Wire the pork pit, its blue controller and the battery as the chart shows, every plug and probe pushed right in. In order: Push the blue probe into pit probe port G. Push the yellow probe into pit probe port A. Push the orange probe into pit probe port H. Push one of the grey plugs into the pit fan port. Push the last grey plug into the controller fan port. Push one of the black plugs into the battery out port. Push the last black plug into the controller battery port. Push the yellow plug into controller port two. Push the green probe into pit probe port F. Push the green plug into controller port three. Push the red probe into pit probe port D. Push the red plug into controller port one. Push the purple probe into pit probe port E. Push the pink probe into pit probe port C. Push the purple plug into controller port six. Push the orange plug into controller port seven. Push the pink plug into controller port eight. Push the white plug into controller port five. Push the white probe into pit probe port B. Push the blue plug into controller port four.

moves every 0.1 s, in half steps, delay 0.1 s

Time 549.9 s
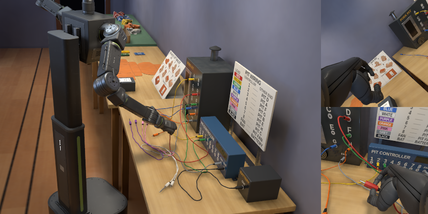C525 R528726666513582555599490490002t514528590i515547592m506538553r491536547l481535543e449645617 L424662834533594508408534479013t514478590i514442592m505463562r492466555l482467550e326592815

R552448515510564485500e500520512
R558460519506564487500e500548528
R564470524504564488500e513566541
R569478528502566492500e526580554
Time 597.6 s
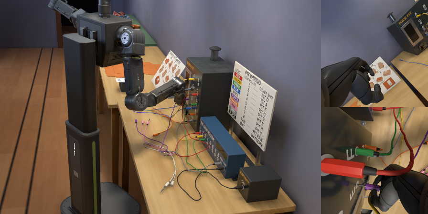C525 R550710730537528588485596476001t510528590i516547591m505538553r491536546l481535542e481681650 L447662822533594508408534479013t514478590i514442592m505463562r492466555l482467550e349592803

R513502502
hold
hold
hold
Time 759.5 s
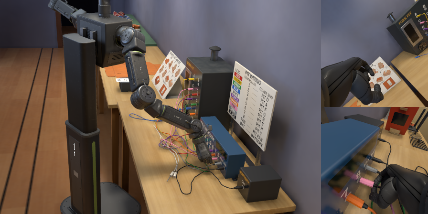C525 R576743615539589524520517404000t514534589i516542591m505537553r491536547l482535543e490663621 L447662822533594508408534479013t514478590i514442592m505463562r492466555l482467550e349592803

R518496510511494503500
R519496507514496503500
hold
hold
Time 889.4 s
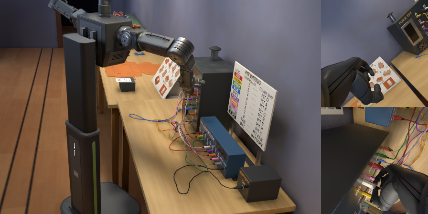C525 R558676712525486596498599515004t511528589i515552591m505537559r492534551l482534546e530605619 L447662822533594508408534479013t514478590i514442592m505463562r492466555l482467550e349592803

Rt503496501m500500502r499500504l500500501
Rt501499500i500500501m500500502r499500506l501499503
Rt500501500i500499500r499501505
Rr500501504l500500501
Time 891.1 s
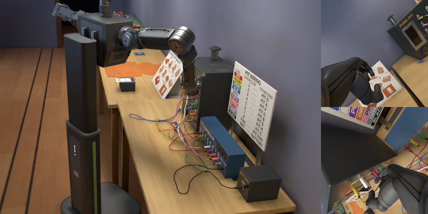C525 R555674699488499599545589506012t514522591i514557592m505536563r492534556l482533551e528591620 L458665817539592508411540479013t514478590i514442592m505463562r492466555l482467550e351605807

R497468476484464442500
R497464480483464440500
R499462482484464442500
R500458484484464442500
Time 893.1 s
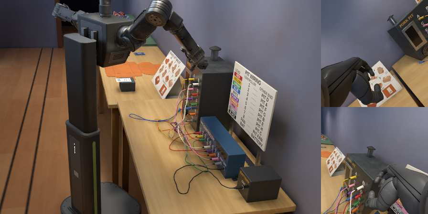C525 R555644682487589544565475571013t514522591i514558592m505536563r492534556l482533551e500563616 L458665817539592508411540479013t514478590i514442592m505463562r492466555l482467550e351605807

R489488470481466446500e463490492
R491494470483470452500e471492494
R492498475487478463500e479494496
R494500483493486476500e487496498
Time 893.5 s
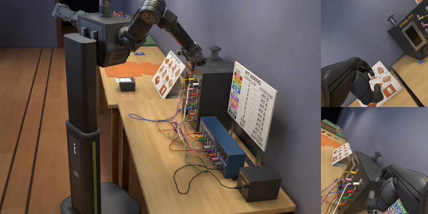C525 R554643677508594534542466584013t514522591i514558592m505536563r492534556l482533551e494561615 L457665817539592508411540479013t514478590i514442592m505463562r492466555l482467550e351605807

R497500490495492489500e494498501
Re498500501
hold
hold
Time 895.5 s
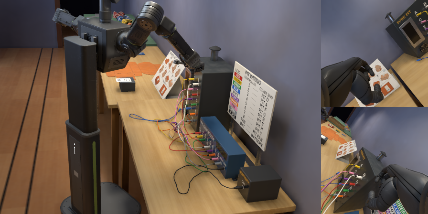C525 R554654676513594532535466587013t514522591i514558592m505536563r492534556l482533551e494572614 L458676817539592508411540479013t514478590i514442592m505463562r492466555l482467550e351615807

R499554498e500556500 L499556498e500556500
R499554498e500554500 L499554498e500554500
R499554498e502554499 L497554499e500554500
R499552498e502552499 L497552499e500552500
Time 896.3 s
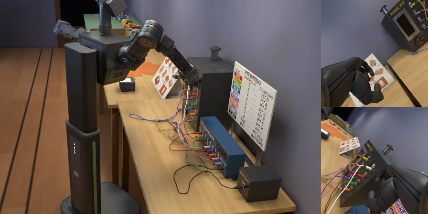C525 R554672676513594531535466587013t514522591i514558592m505536563r492534556l482533551e495589614 L458694817539592508411540479013t514478590i514442592m505463562r492466555l482467550e352633807

R497550499e498552501 L499550498e500552500
R497554499e500552500 L499554498e500554500
R497554499e500554500 L500554500e500554500
R499554498e500554500 L498554501e500554500
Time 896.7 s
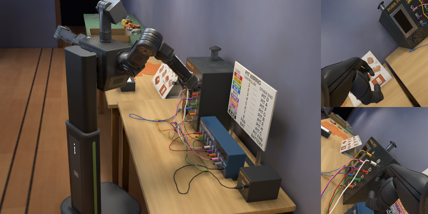C525 R554680676513594531535466587013t514522591i514558592m505536563r492534556l482533551e495598614 L458703817539592508411540479013t514478590i514442592m505463562r492466555l482467550e352642807

R499552498e498554501 L500552500e500554500
R499548498e497552502 L499548498e499552498
R499542498e494546506 L499542498e498548497
R499530498e494532506 L497528499e498534497
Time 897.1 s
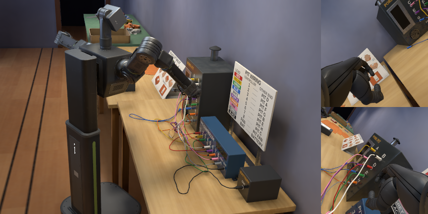C525 R554689676513594531535466587013t514522591i514558592m505536563r492534556l482533551e494607614 L458711817539592508411540479013t514478590i514442592m505463562r492466555l482467550e351650807

Re498518504 L497516499
hold
hold
hold
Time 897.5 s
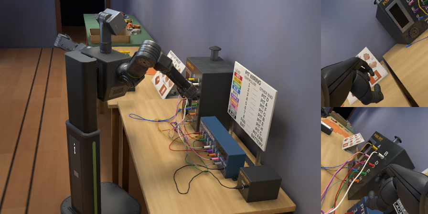C525 R554691676513594531535466587013t514522591i514558592m505536563r492534556l482533551e494609615 L457713817539592508411540479013t514478590i514442592m505463562r492466555l482467550e351652807

L502500499
L511504491497502499500
L524510481496502498500
L549518465493504497500
L571524452490506495500
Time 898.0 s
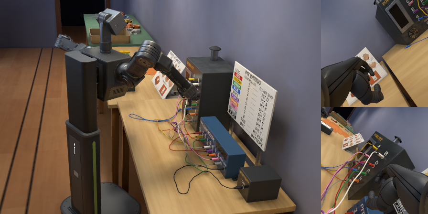C525 R554691676513594531535466587013t514522591i514558592m505536563r492534556l482533551e494609615 L460714815540592506411540479013t514478590i514442592m505463562r492466555l482467550e353656809

L591528442486508497500
L604530439485510498500
L612528441486512499500
L617526446487512501500
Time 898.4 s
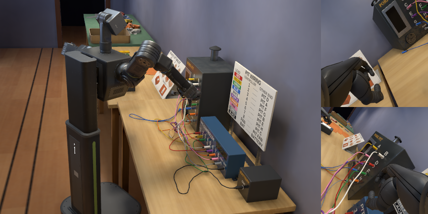C525 R554691676513594531535466587013t514522591i514558592m505536563r492534556l482533551e494609615 L475719806541591498411540480013t514478590i514442592m505463562r492466555l482467550e366675815

L619526449488510503500
L619524453489510505500e627570516
L621524457489510505500e634554512
L623522460490510506500
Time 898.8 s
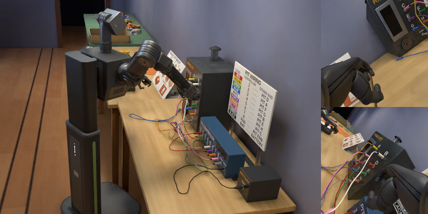C525 R554691676513594531535466587013t514522591i514558592m505536563r492534556l482533551e494609615 L495723798539591488409537483013t514478590i514442592m505463562r492466555l482467550e386688818

L625522464489510509500
L625522466488512512500
L626522468488512514500
L625526471487512517500
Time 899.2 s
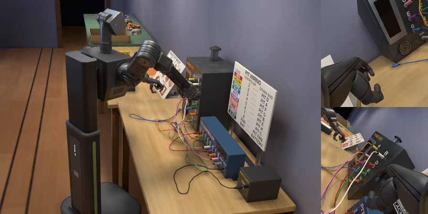C525 R554691676513594531535466587013t514522591i514558592m505536563r492534556l482533551e493609615 L515728792533592479406531487013t514478590i514442592m505463562r492466555l482467550e409691818

L624530474486514523500
L621536476485514525500
L609542478484516531500
L594546481484516531500
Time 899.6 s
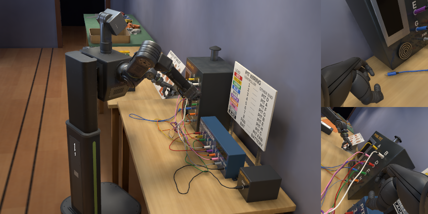C525 R554691676513594531535466587013t514522591i514558592m505536563r492534556l482533551e493609615 L535733787518593469402516493013t514478590i514442592m505463562r492466555l482467550e434689811

L566540486485514525500
R496498500 L539532491488510519500
L517520497493506511500
L504510500
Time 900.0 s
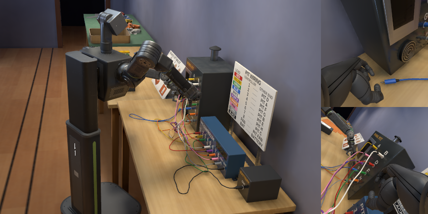C525 R554691676513594531535466587013t514522591i514558592m505536563r492534556l482533551e493609615 L546740784501592460400501501013t514478590i514442592m505463562r492466555l482467550e449688801

hold
hold
hold
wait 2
L496498500
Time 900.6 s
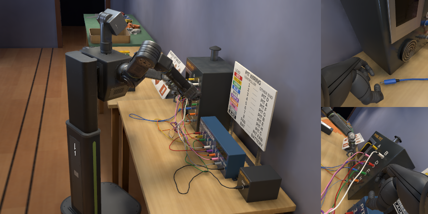C525 R554691676513594531535466587013t514522591i514558592m505536563r492534556l482533551e493609615 L547741784499591459400500502013t514478590i514442592m505463562r492466555l482467550e450688800

hold
L496498500
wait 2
L497498495500498500500t500498499i500502499
L497498488t500495498i500505498m500500499r500500499l500500499
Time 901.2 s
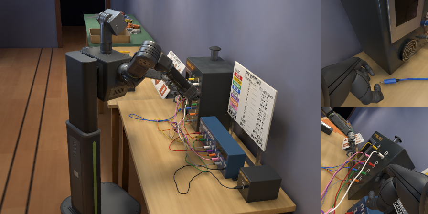C525 R554691676513594531535466587013t514522591i514558592m505536563r492534556l482533551e493609615 L546741784499591459400500501013t514478590i514442592m505463562r492466555l482467550e450688801

L496498479500496500500t500496500i500505500m500500501r500500501l500500499
L497498472500494500500t500497499i500503499m500500499r499500500
L496498467500492500500t500501501i500500501m500500501r500500501l500500501
L495498465500492500500t500499501i500504501
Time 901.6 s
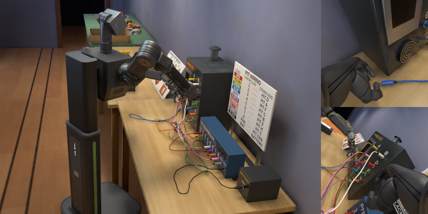C525 R554691676513594531535466587013t514522591i514558592m505536563r492534556l482533551e493609615 L546741780500591459400500499006t514474589i515447590m505463562r492466555l482467549e449689801

L496502467499494498500t500498501
L497510472499494498500t500496500i500505500
L497526480i500503500
L495536489500498500500t500501500i500500499
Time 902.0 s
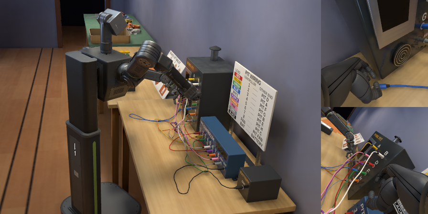C525 R554691676513594531535466587013t514522591i514558592m505536563r492534556l482533551e493609615 L546742775502591459400500495002t514472590i515451592m505463563r492466556l482467550e449690801

L495534496t500499500i500498500
L497520499t500502500i499496500
L497510499t500502500
hold
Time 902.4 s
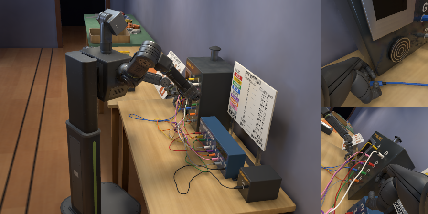C525 R554691676513594531535466587013t514522591i514558592m505536563r492534556l482533551e493609615 L546747774502591459400500495004t514472590i515449592m505463563r492466556l482467550e449692799

Li500499500
Lt500502500i500498500
Lt500503500i500497500
hold
hold
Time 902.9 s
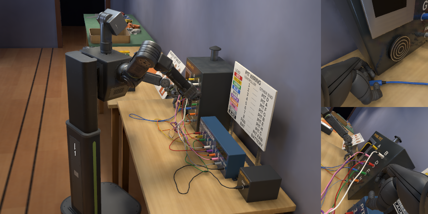C525 R554691676513594531535466587013t514522591i514558592m505536563r492534556l482533551e493609615 L546747774502591459400500494009t514476590i515446592m505463563r492466556l482467550e449692799

Lt500503500i499497500
L497502499
L497506499
L497514499
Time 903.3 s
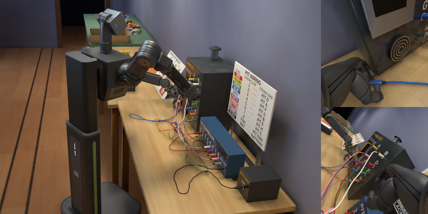C525 R554691676513594531535466587013t514522591i514558592m505536563r492534556l482533551e493609615 L546748774502591459400500494013t514479590i514442592m505463563r492466556l482467550e449692799

L498518501
L498518501
L497516499
L497510499
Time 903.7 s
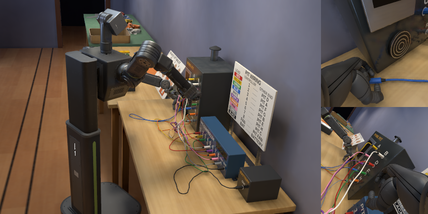C525 R554691676513594531535466587013t514522591i514558592m505536563r492534556l482533551e493609615 L546751774502591459400500495013t514479590i514442592m505464562r492466556l482467550e450694797

hold
hold
hold
L496502498t501495500i501505500
L496500498
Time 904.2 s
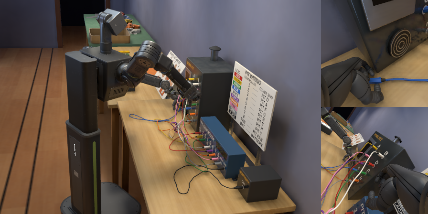C525 R554691676513594531535466587013t514522591i514558592m505536563r492534556l482533551e493609615 L546751774502591460400500495013t514479590i514442592m506464561r492466556l482467550e450694797

Lt500496500i501505500
Li501505500
Lt499503500i500505500m500500501
Li500505500
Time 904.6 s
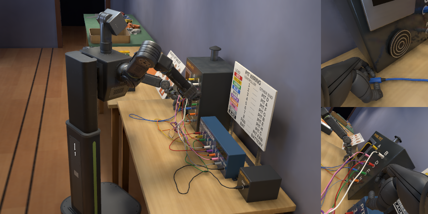C525 R554691676513594531535466587013t514522591i514558592m505536563r492534556l482533551e493609615 L546751774502591460400500494006t515475591i515449592m505464561r492466556l482467550e450694797

Lt500500499i500501499
Lt501496499i501503498m500500499r500500498l500500498
Lt501494498i501504497m500500497l501500498
Lr500500497l501500498
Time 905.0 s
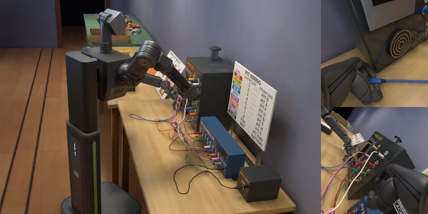C525 R554691676513594531535466587013t514522591i514558592m505536563r492534556l482533551e493609615 L546751774502591460400500495005t514475590i516451591m506464560r492466555l482467549e450694797

Lt500497499i500503499m500500497l501500498
Li500502500r500500498l500500498
Lt500498500m500499498r500500498l500500498
hold
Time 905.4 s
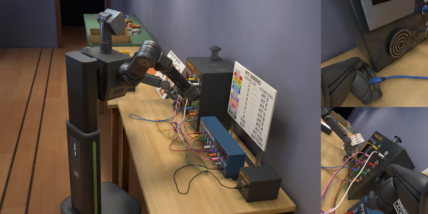C525 R554691676513594531535466587013t514522591i514558592m505536563r492534556l482533551e493609615 L546751774502591459400500495004t515474590i515452591m506464557r492466552l483467547e450694797

Lm499500500r499499499l500499499
hold
L497496502500498500500t500496498i501504498m500500501e500492504
L495488503501496502500t500493497i501506497m500500499r500499498l500500499
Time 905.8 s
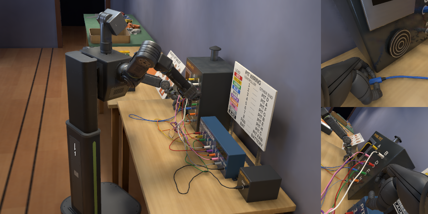C525 R554691676513594531535466587013t514522591i514558592m505536563r492534556l482533551e493609615 L546751774502591459400500494004t515474590i516452591m505463556r491465551l482466546e450694797

L493474504502490503500m500500498l500500498
L491456508501482506500t500492496i501507497r500499498
L486442511502476508500m500499498r500499498l500499498
L479432512501472509500t501490495i502509496
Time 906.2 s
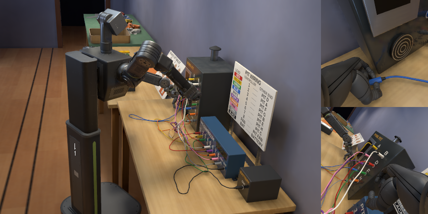C525 R554691676513594531535466587013t514522591i514558592m505536563r492534556l482533551e493609615 L545745775503592461401497486003t514474590i515453591m505463554r492464548l482466544e448690802

L464428510498468508500t501488495i502510495
L447428502494466501500t502487494i502512494m500500499
L432452488491460496500t502485492i501513492
L423488474493456492500t502484491i502514491r500500499
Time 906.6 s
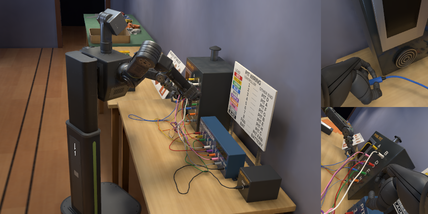C525 R554691676513594532535466587013t514522591i514558592m505536563r492534556l482533551e493609615 L539735776509591460406495467003t515473591i516454592m505462553r492464547l482465543e441686809

L432530464498452492500t502483490i503514490e444552504
L450566465503456493500e464566480
L469578472507464496500e483566468
L484572482506476499500e492554467
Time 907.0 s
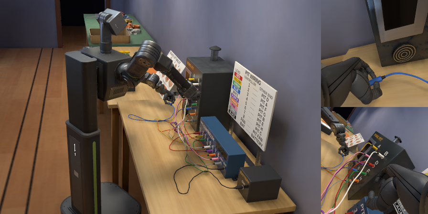C525 R554691676513594531535466587013t514522591i514558592m505536563r492534556l482533551e493609615 L530742771522591464417498445002t515473590i515453592m505462553r492464547l482465543e433695808

L492554491504486500500e497536476
L495534496t501486492i503513492e498520485
L496520500502498499500t500490495i502509495e500510493
Lt499493496i501507496
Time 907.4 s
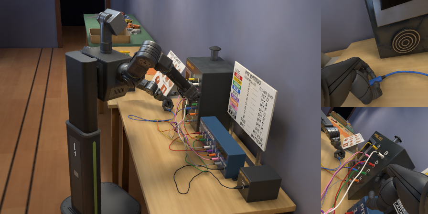C525 R554691676513594531535466587013t514522591i514558592m505536563r492534556l482533551e493609615 L529750770524591467420500440002t515473590i516453592m505462553r492464547l482465543e433700805

hold
Lt500492496
hold
L497498499
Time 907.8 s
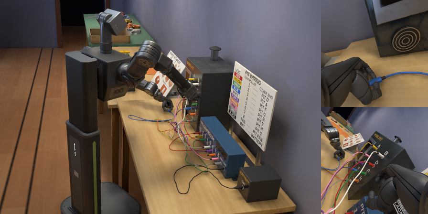C525 R554691676513594531535466587013t514522591i514558592m505536563r492534556l482533551e493609615 L529750770524591468420500440003t514473590i515453592m505462553r492464547l482465543e433700805

Lt500494497i501505497
Lt500498499i500502499
Lt500501500i500499500
Li500499500
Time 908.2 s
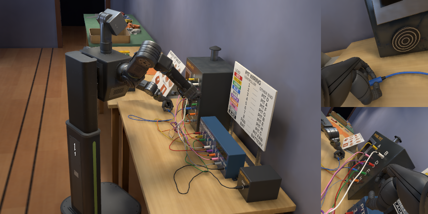C525 R554691676513594531535466587013t514522591i514558592m505536563r492534556l482533551e493609615 L529750770524591468420500440004t514474590i515452592m505462553r492464547l482465543e433700805

Lt500502500i500498500
Lt500503500i500498500
Lt500504500i499496500
Lt500501500i499495500m500501504r500500501l500500501
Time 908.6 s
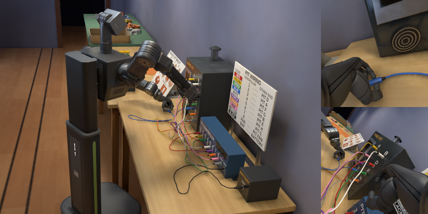C525 R554691676513594531535466587013t514522591i514558592m505536563r492534556l482533551e493609615 L529750770524591468420500440009t514477590i515449592m505462553r492464547l482465543e433700805

Li499495499m500500505r500502505l501502505
Lt500501500i499495499m500500506r500501504l500501503
Lm500500505r500502504l500501505
Lm500501504r500502503
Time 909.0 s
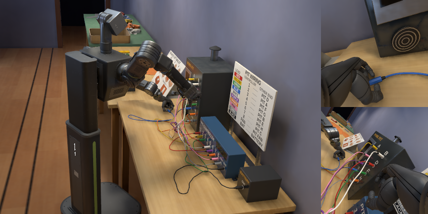C525 R554691676513594531535466587013t514522591i514558592m505536563r492534556l482533551e493609615 L529750770524591468420500440013t514478590i514443591m505463559r492466551l482467547e433700805

Li500499500r500501503l501501502
Ll501500501
L498496501m500500501
L495492503r500499501l500500501
L492484507
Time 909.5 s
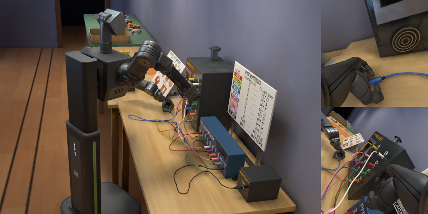C525 R554691676513594531535466587013t514522591i514558592m505536563r492534556l482533551e493609615 L529750770524591468420500440013t514479590i514442591m505464562r492467554l482467550e433700805

L486468516
L480452524r500500501
L479448527
L480454521
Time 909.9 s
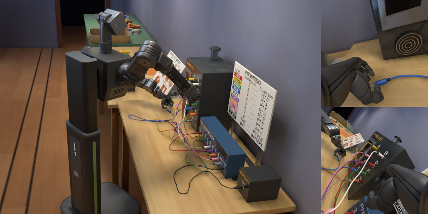C525 R554691676513594531535466587013t514522591i514558592m505536563r492534556l482533551e493609615 L527744773524591468420500440013t514479590i514442591m505464562r492466555l482467550e430697809

L488468514
L492484507
hold
hold
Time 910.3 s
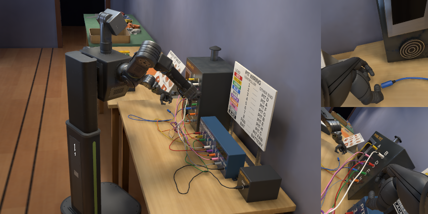C525 R554691676513594531535466587013t514522591i514558592m505536563r492534556l482533551e493609615 L526740775524591468420500440013t514479590i514442591m505464562r492466556l482467550e429695810

L489488505502502499500
L478474514503504498500
L455458530508506498500e458468535
L432448546511510495500e434456545
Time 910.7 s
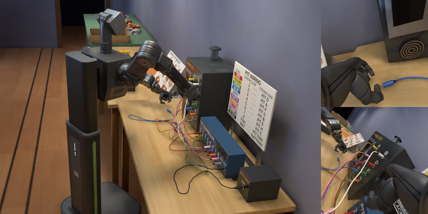C525 R554691676513594531535466587013t514522591i514558592m505536563r492534556l482533551e493609615 L523737777525592469419502441013t514479590i514442591m505464562r492466556l482467550e426693813

L411446561514510496500e409450551
L399450568514512496500e388448547
L390456574514512496500e374446539
L387462576513514494500e366440530
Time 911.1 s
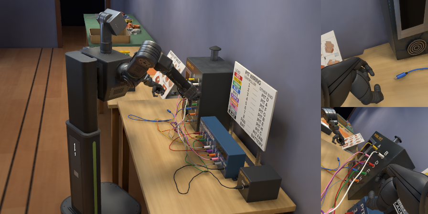C525 R554691676513594532535466587013t514522591i514558592m505536563r492534556l482533551e493609615 L508728787525593475416509447013t514479590i514442591m505464562r492466556l482467550e409685820

L385466577513514494500
L384468575513514494500
L381468574513514494500
L381468574513516494500
